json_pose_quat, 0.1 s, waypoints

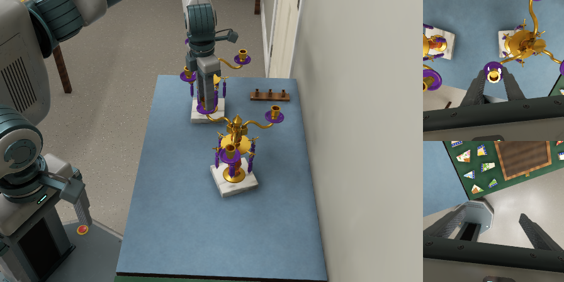R 478 -211 1180, 0 0 -100, 0 -100 0, 128. L 397 419 1009, 7 -1 -100, 80 -59 6, 40. Base. Camera 893 -414 1821, -35 61 -71, 87 50 0
{"right": {"position": [0.478, -0.211, 1.180], "rotation": [0.001, 1.000, 0.000, -0.001], "gripper": 0.128}, "left": {"position": [0.397, 0.419, 1.009], "rotation": [0.020, 0.892, 0.451, 0.027], "gripper": 0.040}, "base": [0.000, 0.000, 0.000]}

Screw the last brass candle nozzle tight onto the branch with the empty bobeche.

{"right": {"rotation": [0.000, 1.000, 0.000, -0.001]}, "left": {"position": [0.396, 0.418, 1.010], "rotation": [0.028, 0.740, 0.672, 0.020]}}
